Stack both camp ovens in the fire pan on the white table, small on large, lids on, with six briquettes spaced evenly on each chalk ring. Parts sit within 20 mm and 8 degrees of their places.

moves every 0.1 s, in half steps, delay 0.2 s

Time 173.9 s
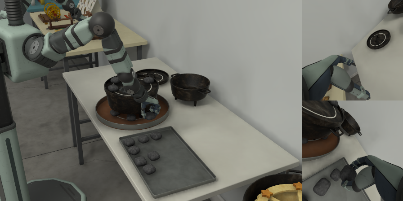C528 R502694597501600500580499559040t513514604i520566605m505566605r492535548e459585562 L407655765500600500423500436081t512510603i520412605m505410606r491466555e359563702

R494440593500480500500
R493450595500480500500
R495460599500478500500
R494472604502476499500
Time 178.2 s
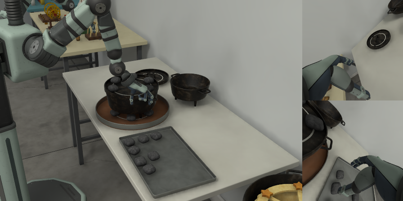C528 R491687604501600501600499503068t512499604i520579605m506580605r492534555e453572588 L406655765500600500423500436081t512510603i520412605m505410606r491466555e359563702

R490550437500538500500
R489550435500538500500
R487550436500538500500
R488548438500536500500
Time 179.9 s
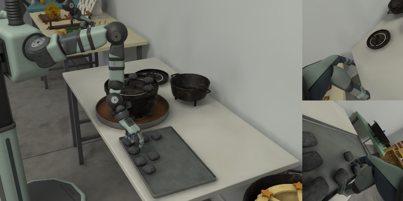C528 R485716569500600501577500436068t512499604i520579605m506580605r492534555e468601588 L406655765500600500423500436081t512510603i520412605m505410606r491466555e358563702

R499536498t500511500i500489500m500489500
R497530499t500503500i500497500m500495500
R497520499t501506500i500497500m500498500
Rt501500500m500499500
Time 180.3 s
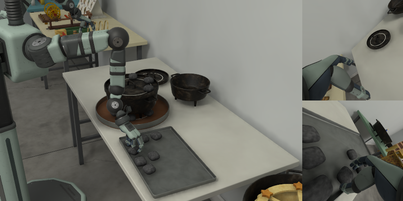C528 R486723569500600501577501436049t512508604i520570605m506570605r492534555e470608589 L407655765500600500423500436081t512510603i520412605m505410606r491466555e358563702

Rt500504500i500495500m500495500
Ri500498500m500498500
R497500499t500512499i499495500m500495499r500500498
Rt501520497i499493499m499493498
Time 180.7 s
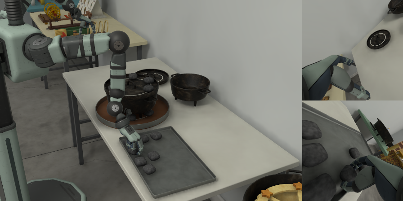C528 R486726569500600501577501436044t513511604i520567605m506567605r492534555e470611589 L406655765500600500423500436081t512510603i520412605m505410606r491466555e358563702

Rt502520496i499492499m499492498r500500497
Rt502521495i499489498m500490497
R499496498m500489497r500500498
R499474503499498498500t501520496r500500498
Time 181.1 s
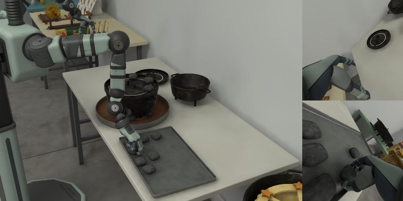C528 R485726569500600501577501436040t513513604i520566605m505566605r492534553e470611590 L406655765500600500423500436081t512510603i520412605m505410606r491466555e358563702

R497450510499496498500r500500498
R495424526500492500500
R493410542500488500500m500490498r500500498
R492410559500484500500
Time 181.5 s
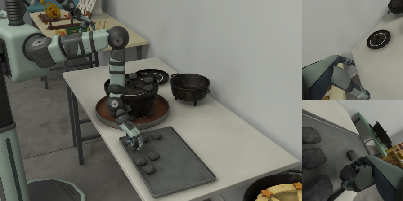C528 R485719570501600501578500438040t513513604i520565605m505565605r492534550e469606590 L407655765500600500423500436081t512510603i520412605m505410606r491466555e358563702

R490416573500480500500
R489424584500476500500r500501499e458428534
R488428589500476500500e455434533
R488430589500476500500
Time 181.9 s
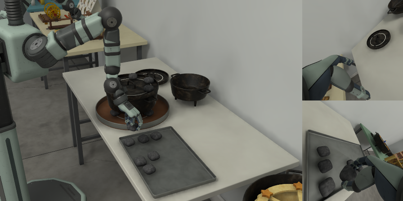C528 R484701583501600501586500448040t513513604i520565605m506565605r492534549e463588594 L406655765500600500423500436081t512510603i520412605m505410606r491466555e359563702

R486432590500474500500r500501499
R487438591500472500500
R487442596500472500500
R486452600500472500500
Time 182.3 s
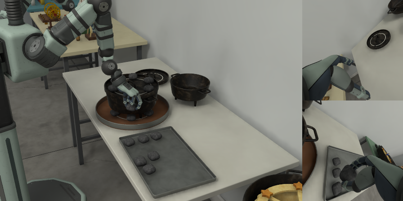C528 R482686602501600501594500465040t513513604i520565605m506565605r492535548e452574600 L406655765500600500423500436081t512510603i520412605m505410606r491466555e359563702

R486466605500472500500
R487490607500470500500
R489512601501470502500
R490536577501478502500
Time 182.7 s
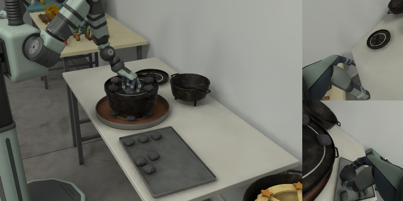C528 R479678624501600500599499485040t513513604i520565605m506565605r492536547e442566607 L406655765500600500423500436081t512510603i520412605m505410606r491466555e359563702

R493552548502486499500
R496552523502492499500
R499540507
R499522498
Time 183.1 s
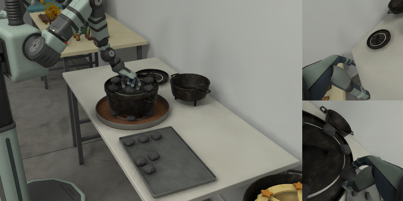C528 R477686639500600500600500500040t513513604i520565605m506565605r492536547e442572618 L406655766500600500423500436081t512510603i520412605m505410606r491466555e359563702

hold
hold
hold
hold
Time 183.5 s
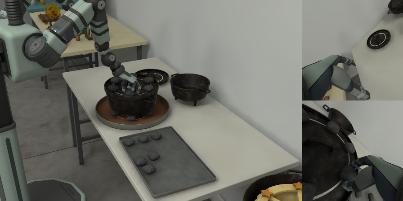C528 R477690639500600501600500501040t513513604i520565605m506565605r492536547e444577621 L406655765500600500423500436081t512510603i520412605m505410606r491466555e358563702

hold
R499500498
R500500496
hold
hold
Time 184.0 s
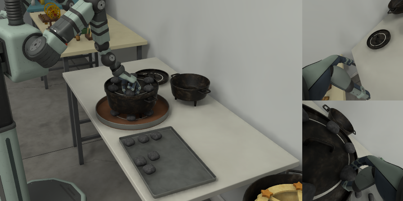C528 R478690639500600501600500500040t513513604i520565605m506565605r492536547e444577621 L406655766500600500423500436081t512510603i520412605m505410606r491466555e358563702

R499500498
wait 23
Rt500516497i500492499m499492498 L523512487t500499501i499500500m500502500
R499498498t500506500i500497500m500497500 L548528474i499500500
Rt500499500i500501500m500501500 L569540464i500499500
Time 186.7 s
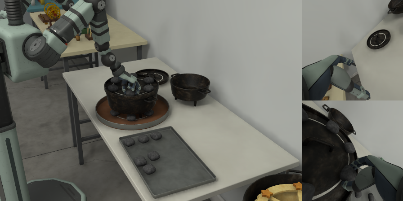C528 R478690639500600501600500500040t513513604i520565605m506565605r492536547e444577621 L407655765500600500424500436081t512510603i520412605m505410606r491466555e358563702

L580546457i501500500
Ri500501500m500501500 L583548454
R499494498t501500500i500501500m500501500 L581548455
R501474504500498500500t500498500i500503500m500503500 L582548456i500499500
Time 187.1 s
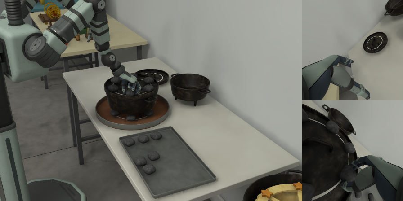C528 R478690639500600501600500500044t512511605i520567605m505567605r492536547e444577621 L421664758499600500423500436081t512509604i520413605m505412606r491466555e368568700

R508452514500494500500t500493500i500506500m500506500r500499502 L582548456
R525444535500484500500t500491500i500509500m500509500r500499504 L582548456
R542450556500474500500t500490500i500511500m500510500r500498505 L582550456
R552468570500468500500t500490500i500511500m500511500r500499505 L584550458
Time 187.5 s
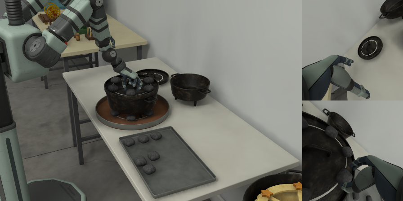C528 R479684641500600500600500504051t512507605i520571605m505571605r492535548e442573618 L439675748500600500423500436081t512509604i520413605m505412606r491466555e379577697

R557486576500464500500t500490500i500511500m500511500r500500504 L582550458e540570497
R557496578500464500500t500492499i500506500m500508500r500500503 L581548459e532572504
R557498578500464500500i500504499 L575546461e529576503
R555498579502464499500i500501500 L562538467
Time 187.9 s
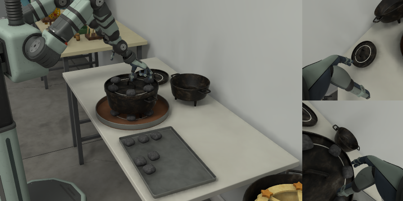C528 R491678656500600500596500527078t512494605i520585605m506585606r492534554e443572615 L457686739500600500423500436081t512509604i520413605m505412606r491466555e389590694

R555500577502466499500 L545528473500500500500
R554498575501466497500 L524514484
R551498572499468498500 L507504495
R540498562500472500500
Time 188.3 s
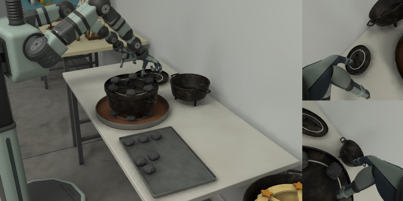C528 R503678673500600500586500550081t512492604i520588605m506587606r492534555e449580618 L469693732499600500423499436081t512509604i520413605m505412606r491466555e394603693

R529498546502478499500
R517498526502488499500
hold
hold
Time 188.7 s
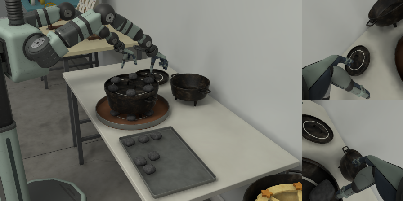C528 R512678685500600500576500565081t512492604i520587605m506587606r492534555e452590622 L470694732500600500423499436081t512509604i520413605m505412606r491466555e395604692

hold
hold
hold
R496498501 L496498500
hold
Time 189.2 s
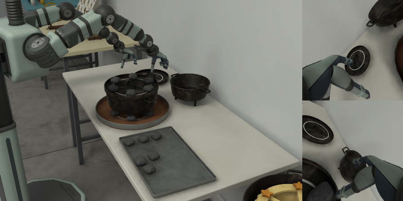C528 R512678685500600501575500566081t512492604i520587605m506587606r492534555e453592622 L470693732500600500423500436081t512509604i520413605m505412606r491466555e395604692

hold
hold
hold
B505497499
B513492496
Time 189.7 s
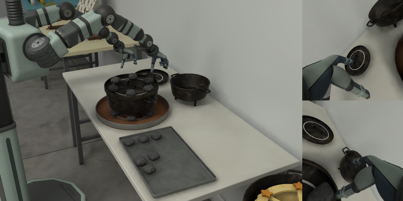C528 R512678685500600501575500566081t512492604i520587605m506587606r492534555e453592623 L470693732500600500423500436081t512509604i520413605m505412606r491466555e395604692

B523486492
B531480489
B538475487
B543472485
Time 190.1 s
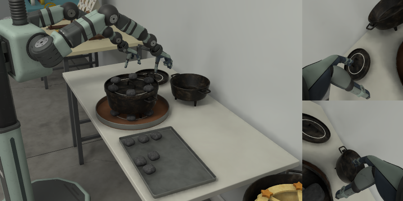C528 R520677684500600501576499565081t512492604i520587605m506587606r492534555e458592623 L478693732500600500422500437081t512509604i520413605m505412606r491466555e401605693

B546471484
B547470484
B546471484
B543473485
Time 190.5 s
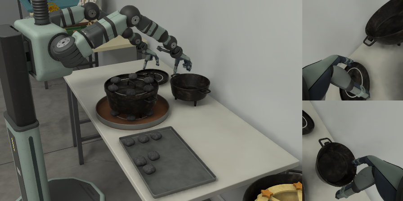C528 R545678679500600501579500561081t512492604i520587605m506587606r492534555e479592620 L506693728499600500420499440081t512509604i520413605m505412606r491466555e425605693

B538476487
B531480490
B523485492
B514491495
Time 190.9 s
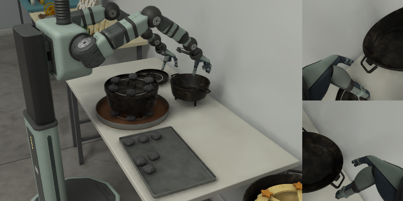C528 R569679673500600501582500558081t512492604i520587605m506587606r492534555e501592617 L531694724499600500417499444081t512509604i520413605m505412606r491466555e450604692

hold
hold
hold
hold
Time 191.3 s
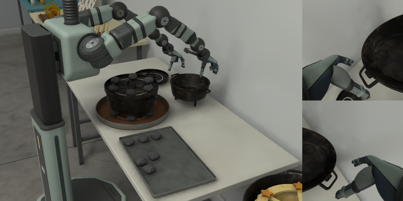C528 R575678671500600501582500557081t512492604i520587605m506587606r492534555e509591616 L538693723499600500417499445081t512509604i520413605m505412606r491466555e459603692

hold
R501522497 L505512496
R499542496 L504518494
R498556494 L500512496
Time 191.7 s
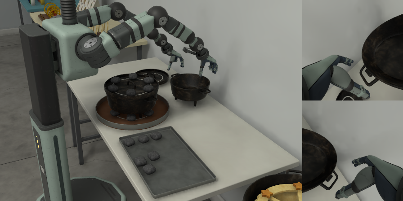C528 R575678672500600501582499557081t512492604i520587605m506587606r492534555e509592616 L538693723500600500417499445081t512509604i520413605m505412606r491466555e459604692

R498558494 L497502499500500500500
R498552494500502500500
R499542496
R499522498
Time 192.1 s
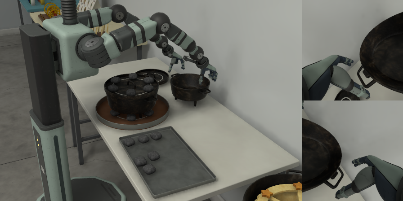C528 R575690671500600501582500557081t512492604i520587605m506587606r492534555e511599617 L539696722499600500417499445081t512509604i520413605m505412606r491466555e460607691

R497508499
hold
hold
hold
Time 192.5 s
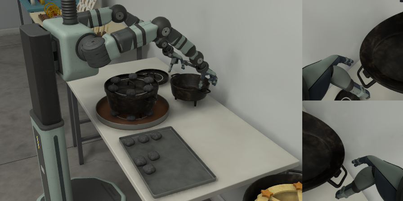C528 R575695670500600501583500556081t512492604i520587605m506587606r492534555e512603618 L539696722499600500417499445081t512509604i520413605m505412606r491466555e460607691

hold
R496496500
hold
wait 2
R495514498t500506501i500497501m500497500 L496514500t500494501i500504501m500503500
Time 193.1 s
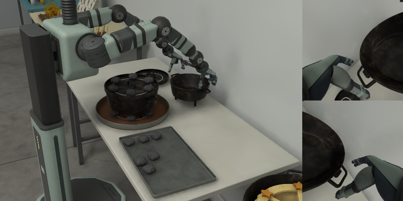C528 R575695670500600501583500556081t512492604i520587605m506587606r492534555e512603618 L539696722499600500417499445081t512509604i520413605m505412606r491466555e460607691

R493528499t500510501i500493501m500494500 L494530500t500491501i500507501m500506500
R494540500t500512500i500490500m500491499 L494540500t500488500i500510500m500509499
R496538501t500512500i500491500m500489500 L496540500t500489500i500510500m500511500
R496534500t500510500i500492499m500489500 L496534500t500490500i500509499m500511500
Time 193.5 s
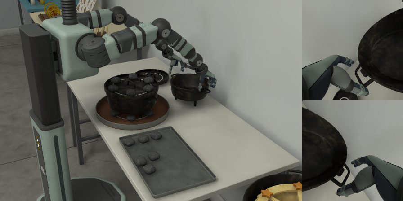C528 R575699670500600501583500556071t513499605i520582606m506583606r492534555e512605618 L538700722499600500417499445073t513502605i520418606m505416605r491466555e460609692

R497522497t500506500i500491499m500489500 L496522500t500490500i500509500m500511500
R497512499t500501500i500502500m500489500 L496512500t500499500i500498500m500511500
R497504499t501507500i500499501m500500499 Lt501495500i500502500m500500499
Rt501513500i499497501m500501500r500500498 Lt501489499i499505500m500499499r500500498
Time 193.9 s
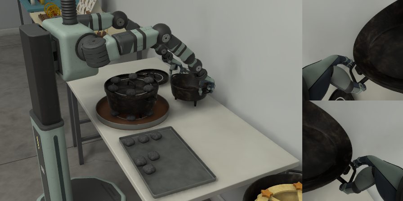C528 R574705670500600501583500556053t512506604i520574605m505570605r492534555e512611619 L538706722499600500417499445055t512495605i520425605m505428605r491466555e461615692

Rt501518498i499492500m500499499 Lt501482498i499508500m500501499
Rr500500497 Lm500504500r500500497
Rt501516498i500490500m500495499 Lt501483498i500510500m500507499
Rr500500498 Lr500500498
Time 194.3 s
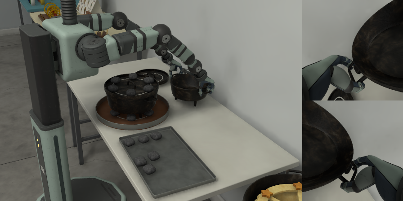C528 R574706670499600501583500556048t512510604i520575606m505568605r492534554e513612619 L538707722499600499417499445051t512491604i520426605m505430604r491466554e461616692

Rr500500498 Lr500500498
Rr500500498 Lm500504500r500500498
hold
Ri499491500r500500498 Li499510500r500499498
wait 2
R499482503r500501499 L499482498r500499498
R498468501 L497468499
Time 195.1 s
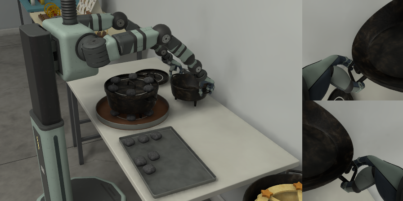C528 R574706670499600501583500556047t512511604i520574605m505566604r492534549e513612619 L538707722499600500417499445049t512491604i520426605m505433605r491465549e461616692

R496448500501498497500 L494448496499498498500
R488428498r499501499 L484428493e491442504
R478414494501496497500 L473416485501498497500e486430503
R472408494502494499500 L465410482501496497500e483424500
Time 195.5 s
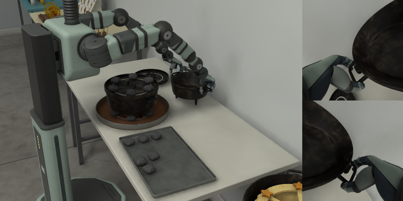C528 R575701670499600500583501556048t512510604i520575605m505567605r492535548e512608619 L538703722499600499417498444050t512491604i520426605m505432605r491464547e460611692

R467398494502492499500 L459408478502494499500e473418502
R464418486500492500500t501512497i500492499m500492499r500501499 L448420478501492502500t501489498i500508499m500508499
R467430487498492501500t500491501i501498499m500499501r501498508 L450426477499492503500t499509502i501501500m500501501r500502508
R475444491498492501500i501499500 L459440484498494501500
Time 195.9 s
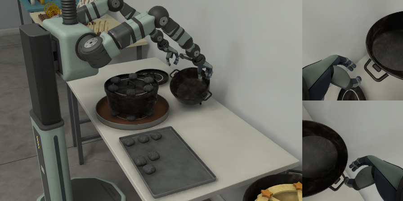C528 R569682669501600501580499560028t513525603i519565606m505564604r491535547e509591615 L530684719500600500419500441027t513475602i519436605m505436604r491464547e456593692

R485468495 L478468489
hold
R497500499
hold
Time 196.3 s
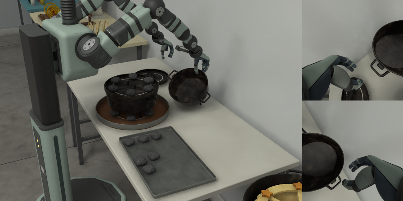C528 R565673667501600501577499563035t513516604i520563605m505563605r492533555e505581611 L524674716500600500422500438035t512484604i520437605m505437605r491466555e450580690

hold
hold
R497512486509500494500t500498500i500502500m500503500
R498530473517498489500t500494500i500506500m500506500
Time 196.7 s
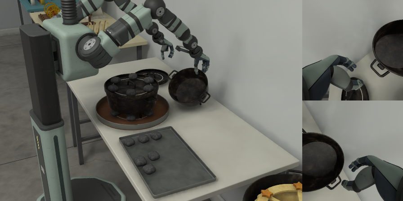C528 R565673667500600500577499563036t513515604i520563605m505563605r492533555e505581611 L524675716499600500422499438036t512485604i520437605m505437605r491466555e450580690

R499544460524498486500t500491500i500509500m500509500
R499550455530500484500t500489500i500511500m500510500
R500554457531500481500t500489500i500511500m500511500
R500552463531500481500t500488500i500511500m500511500
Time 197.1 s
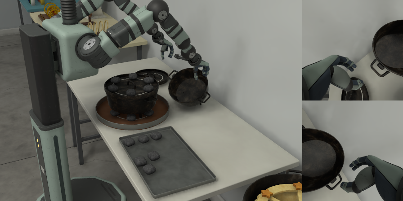C528 R565680661509599514576485563049t513509604i520570605m506570605r492533555e509583606 L524675716499600500421499438036t512485604i520437605m505437605r491466555e450580690

R501554471531502481500t500488500i500510500m500512500
R504554479532504483500i500508499
R509552490532504483500
R509548501529504482500
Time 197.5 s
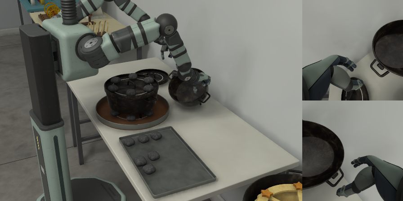C528 R567691655522591535573461556078t513494604i520585606m506584605r492533555e517595597 L524675716499600500422499438036t512485604i520437605m505437605r491466555e450580690

R507542508524504486500
R507532512520504490500
R502516510512502493500
hold
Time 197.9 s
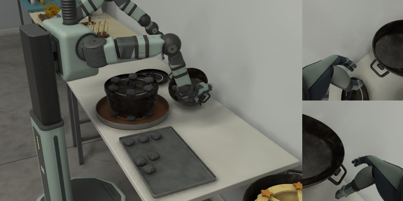C528 R570701655532580551570444544081t513492604i520587605m506587605r492533555e521615595 L524675716499600500422499438036t512485604i520437605m505437605r491466555e450580690

hold
hold
R504508509498500501500t500505501i500494501m500496500
R511522517t500509501i500491501m500493500
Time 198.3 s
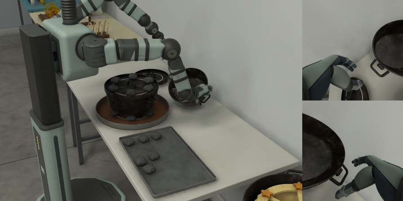C528 R570702656535577553569440541081t513492604i520587605m506587605r492533555e521620596 L524675716499600500422499438036t512485604i520437605m505437605r491466555e450580690

R514530524498498501500t500511500i500488500m500490500
R514530524t500511500i500489500m500489500
R510524520t500509500i500489500m500489500
R505518513498500501500t500509500i500501500m500489500
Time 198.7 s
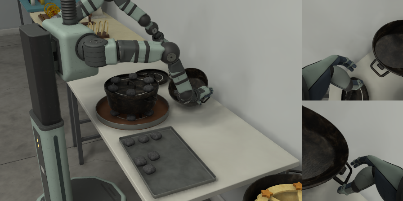C528 R573707660534578553569441543064t513501605i520576605m506579605r492533555e521625598 L524675716499600500422499438036t512485604i520437605m505437605r491466555e450580690

Rt500501500i499499500m500499500
R499500503t501513499i499493500m500497499r500501499
Rt502526496i499485500m499492498r500500498
Rt503536490i499481498m499485496r500500497
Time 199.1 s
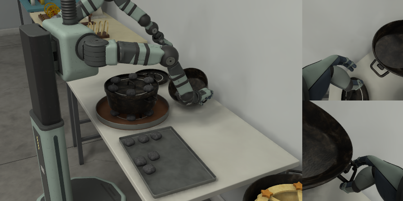C528 R574711662533578552569442543052t513508605i520575605m506570605r492533555e520629600 L524675716499600500422499438036t512485604i520437605m505437605r491466555e450580690

R498496501t503532491i499481498
Rt503534489i498473496m500488497r500500498
Rt502531490i498472496r500500498
Rr500500498
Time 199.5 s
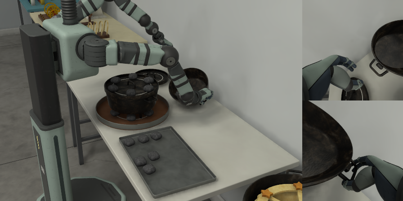C528 R575711662533578552569442543039t513516604i520574605m505562603r492534552e520630600 L525675716499600500421499438036t512485604i520437605m505437605r491466555e450580690

Rt502529491i499477497m500492498r500500498
Rt502527492i499478498m500494499r500500498
Rt502524493i499480498m500495499r500500498
Rt502522495i499481499m500496500r500501498
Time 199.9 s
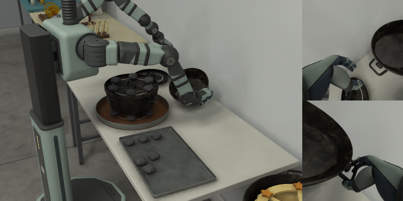C528 R575711662533578552569442542037t513516604i520573605m505560603r492534550e520629600 L524675716499600500421499438036t512485604i520437605m505437605r491466555e450580690

Rt501521495m501497499
Rt501520496i499482499m501497500
Rt502523494i498477497m500495498r499501499 Lt501501500i500499500m500498500
R496496506494498502500t502530491i498474496m500492498 L503500503t501505500i500495500m500495500
R499492509489498504500t503531490i498474496m500491497 L509502505t500508500i500492500m500492500
R501488513486500508500r500501500 L514506507500502500500t500511500i500489500m500490500
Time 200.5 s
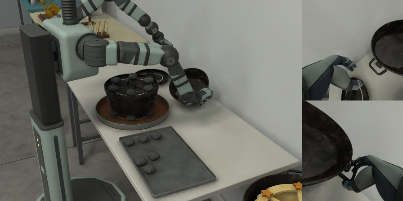C528 R575711662533579552570442543038t513516603i520572605m505560603r492535547e520629600 L525675716499600500422499438037t512485604i520436605m505436605r491466555e450580690

R502488514483500511500 L517510510t500512500i500489500m500489500
R500488517481498512500 L520514511500504500500t500512500i500489500m500488500
R500488517479498513500 L522518513t500512500i500492501m500488500
R501490519479500513500 L522522513t500509499i500493500m500490499
